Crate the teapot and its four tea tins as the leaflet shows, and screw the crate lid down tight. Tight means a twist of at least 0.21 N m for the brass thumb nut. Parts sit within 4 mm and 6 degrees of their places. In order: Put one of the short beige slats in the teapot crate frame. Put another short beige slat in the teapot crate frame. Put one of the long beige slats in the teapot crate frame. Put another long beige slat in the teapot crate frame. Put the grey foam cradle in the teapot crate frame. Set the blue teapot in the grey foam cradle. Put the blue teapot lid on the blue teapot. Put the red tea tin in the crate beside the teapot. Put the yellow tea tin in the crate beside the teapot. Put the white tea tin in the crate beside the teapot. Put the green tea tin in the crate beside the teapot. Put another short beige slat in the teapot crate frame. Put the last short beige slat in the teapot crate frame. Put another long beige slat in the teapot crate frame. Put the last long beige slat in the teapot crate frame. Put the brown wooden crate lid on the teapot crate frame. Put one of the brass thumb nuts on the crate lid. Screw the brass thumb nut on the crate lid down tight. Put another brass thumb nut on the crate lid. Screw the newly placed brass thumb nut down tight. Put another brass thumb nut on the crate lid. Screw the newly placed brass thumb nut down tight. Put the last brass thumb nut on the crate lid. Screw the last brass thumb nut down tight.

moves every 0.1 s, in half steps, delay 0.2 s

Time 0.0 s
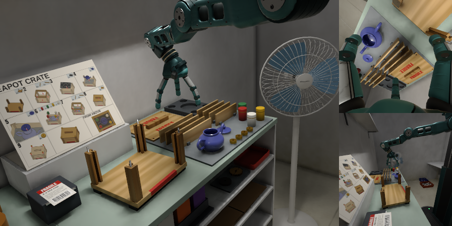C522 R498596523500600500416500554148t500416653i573542653m427542653e515518478

hold
R492504517507498504500t500506500i495497500m505497500
R478510542518494510500t500512500i490494500m510494500
R471512553524490514500t500511500i490494500m510494500e505550489
R475506546524492514500t500509500i491495500m509495500e507568487
R481502537520494511500t500506500i491495500m509495500e510560484
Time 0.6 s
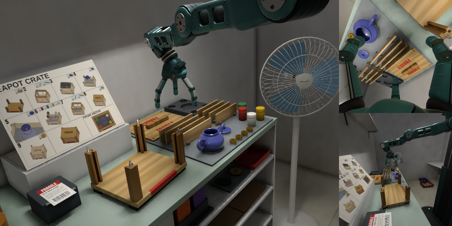C522 R495597530494599510414490550130t500427653i564537653m436537653e515524477

R484500533520494511500t500505500i491495500m509495500
R490500526515488506500t500505500i491495500m509495500
R498502516508482500500t500507500i491495500m509495500
R504502511505472495500t500508500i491495500m509495500
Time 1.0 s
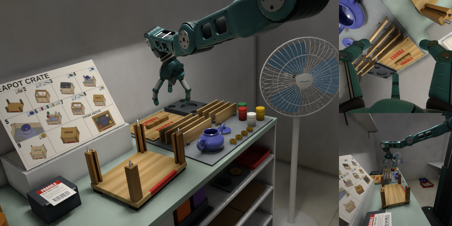C522 R491597537486596523412478542110t500434653i553531653m447531653e517534475

R507504512504462491500t500508500i490494500m510494500
R509504514505456489500t500508500i490494500m510494500
R507502514505456489500t500508500i490494500m510494500
R505502513507456489500t500508500i490494500m510494500
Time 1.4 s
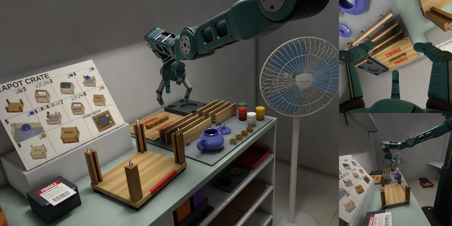C522 R492598540486597522403482518086t500444653i542524653m458524653e517537474

R501502515507454487500t500509500i489494500m511494500
R499504514505454487500t500512500i489494500m511494500
R495502513505454489500t500512500i489493500m511493500
R495502511504456491500t500513500i489493500m511493500
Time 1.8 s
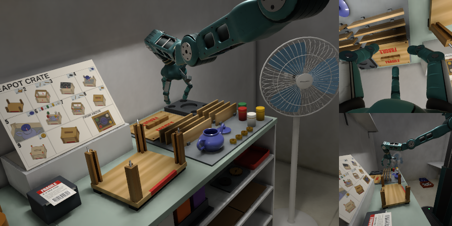C522 R493599543487597521402490484059t500455653i530517653m470517653e517541472

R493504511505456489500t500513499i494497499m506497499
R489504510505454489500t500513499i495497499m505497499
R486502507504454491500t500505499
R486502497502454490500t500507497i487493495m513493495
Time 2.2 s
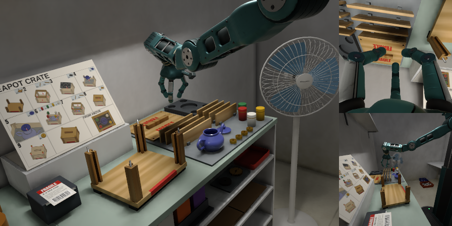C522 R492599545488597519412499453033t500472652i520512652m480512652e517545470

R486502480501456488500t500502500i499499500m501499500
R489504458499456487500t500502501
R489502442494456488500t500501502
R491504432493454488500i501501501m499501501
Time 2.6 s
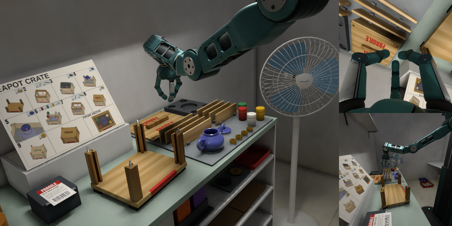C522 R489600542491598516432505427023t500476652i515509651m485509651e518553465

R490502428493454488500t500510496i487493494m513493494
R498504421490464489500t500502500i501500500m499500500
R506504413486478491500i503502501m497502501
R513504417486490491500
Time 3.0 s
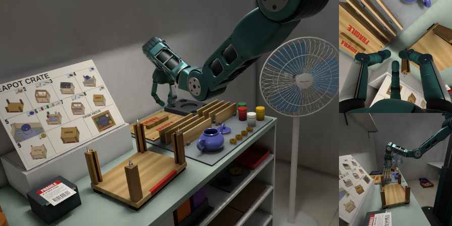C522 R487600526495600508458505409012t500483650i511506649m489506649e520565455

R516502432489498493500
R512502456493502496500
R506500481
R501500496
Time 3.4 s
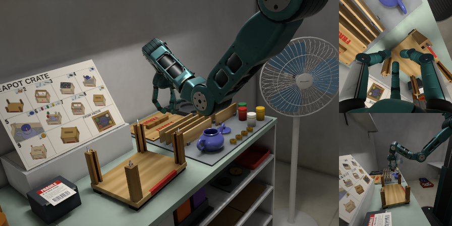C522 R490601512500600501462501407024t500480652i518510652m482510652e522571448

hold
hold
B499500497
B495500490
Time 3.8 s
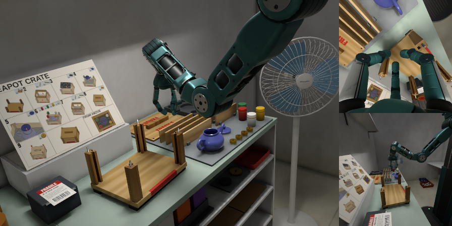C522 R490601511500600500462500407024t500480652i518510652m482510652e522571448

B489500480
R504498501 B483500469
B477501459
B473501449
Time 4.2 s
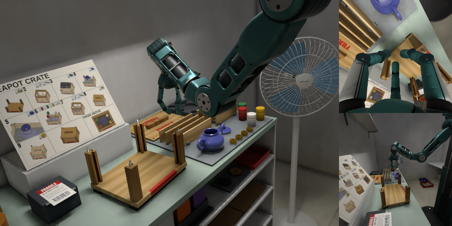C522 R502601514500600500456500410024t500480652i518510652m482510652e528571449

R504498499 B468502442
R502498499 B465502436
B461503429
R502498499 B459503424
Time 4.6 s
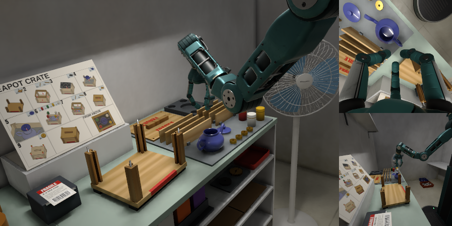C522 R531601516500600500443500418024t500480652i518510652m482510652e548571448

B456503421
B455503420
B455504417
R499500498 B455504417
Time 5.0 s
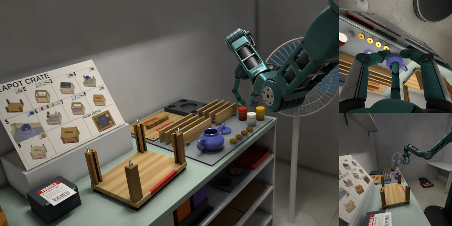C522 R575601512500600500426500433024t500480652i518510652m482510652e575571441

B456504420
B457503424
B459503427
B462503432
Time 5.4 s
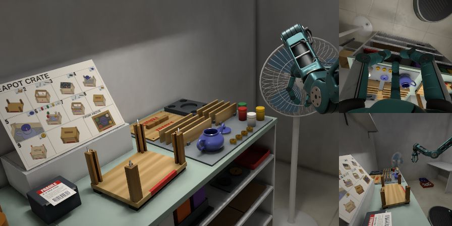C522 R617601496500600500412500453024t500479652i518510652m482510652e601571428

B466502437
R498500501 B470502447
B475502455
R495500503 B480501463
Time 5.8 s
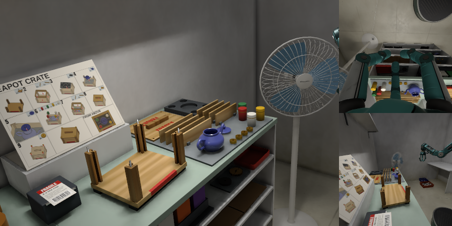C522 R647601477500600500405500470024t500479652i518510652m482510652e618571413

B485501474
B491501483
R497502503
B505501497
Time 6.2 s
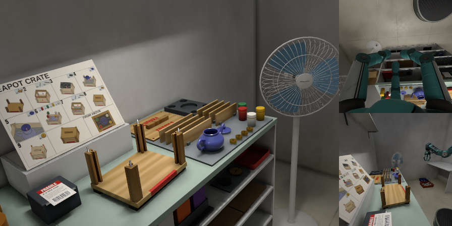C522 R659600467500600500402500478024t500479652i518510652m482510652e625571405

B516501499
B529501497
B540500495
B550500494
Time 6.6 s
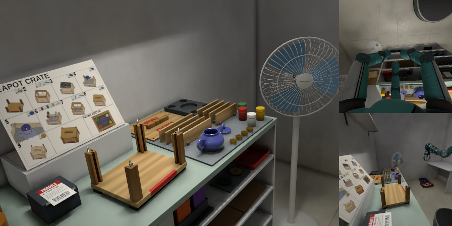C522 R657600472500600501403500477024t500479652i518510652m482510652e624571411

B557500496
B563500497
B566500497
B568500498
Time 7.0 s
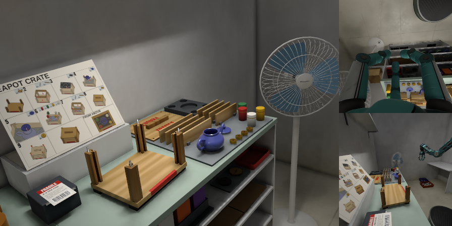C522 R657601496500600500402500478024t500479652i518510652m482510652e623571434

B567500498
B564499498
B559499498
B551499500
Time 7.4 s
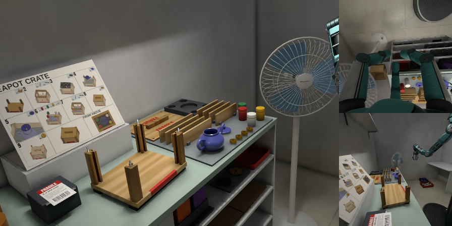C522 R655601525500600500402500478024t500479652i518510652m482510652e622571463

B541500501
B530500501
B519499500
B508499499
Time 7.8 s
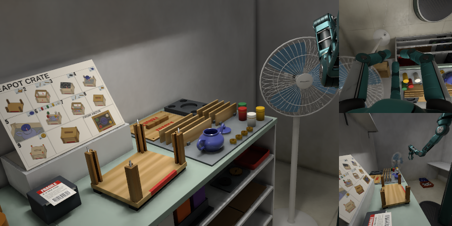C522 R655601544500600500402500478024t500479652i518510652m482510652e621571481

hold
hold
hold
hold
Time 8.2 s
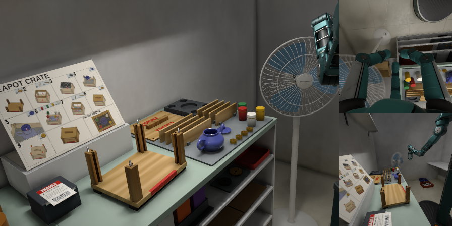C522 R655601544500600500402500478024t500479652i518510652m482510652e621571483

hold
hold
hold
hold
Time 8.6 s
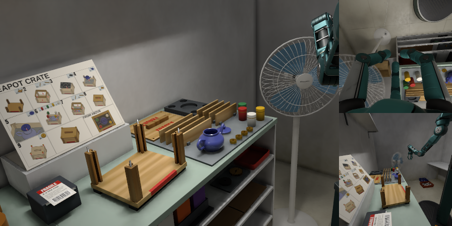C522 R655601545500600500402500478024t500479652i518510652m482510652e621571483

B501500501
B506500509
B516500522
R497502505 B526501539
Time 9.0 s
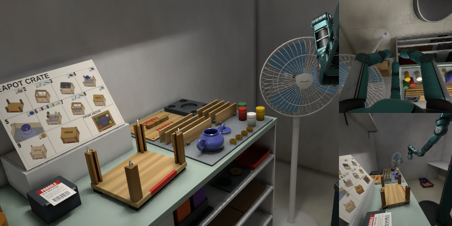C522 R654600545500600500403500477024t500479652i518510652m482510652e621571484

B536502554
B543503564
B549503570
R495500503 B552504574
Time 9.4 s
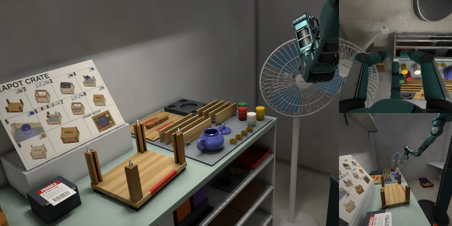C522 R633601564500600500407500464024t500479652i518510652m482510652e608571499

B552504575
B550504572
B546503565
B540503556
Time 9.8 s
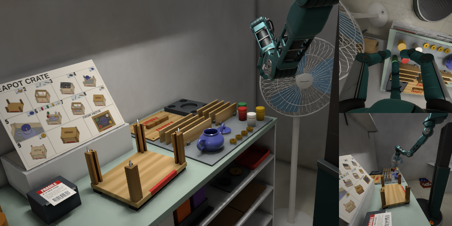C522 R595601588500600500417500445024t500479652i518510652m482510652e586571518

B532502544
R503498495 B522501530
R508496494 B511501514
R510496494
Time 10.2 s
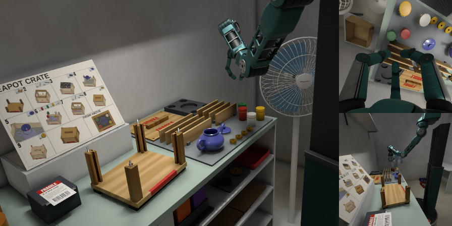C522 R568601599500600500425500434024t500479652i518510652m482510652e569571528

hold
hold
hold
hold
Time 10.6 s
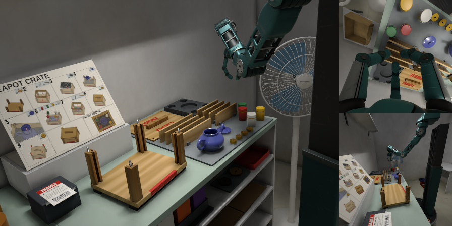C522 R568600598500600500425500433024t500479652i518510652m482510652e569571529

hold
hold
hold
hold
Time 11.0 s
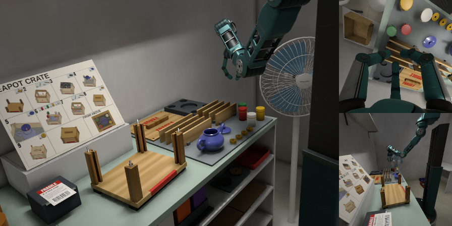C522 R568601599500600500425500433024t500479652i518510652m482510652e569571529

R500500500
R502502499500506500500 B500500500
R510506492500522500500
R520510484500540500500
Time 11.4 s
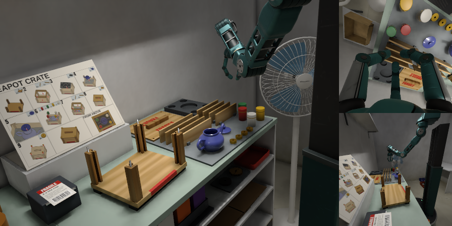C522 R568601599500600500424500434024t500479652i518510652m482510652e569571529

R527516471500562500500
R531518472504576501500
R535518500520580501500
R532518532534576502500
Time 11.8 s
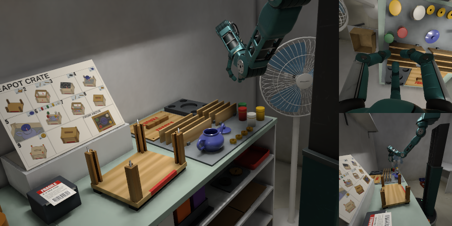C522 R573604594500600502405500470024t500479652i518510652m482510652e570571528

R520520548541572508500
R505520550543568518500
R489520549543566528500
R475520546539566536500
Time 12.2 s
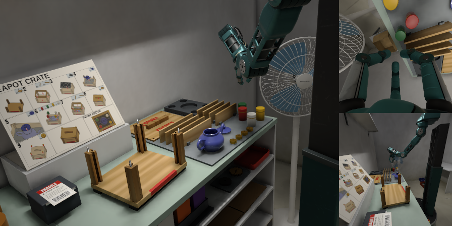C522 R577608604500595532404491528024t500479652i518510652m482510652e571571528

R464520539533566543500
R457516533528564550500
R455514525521564552500
R456514514513566552500
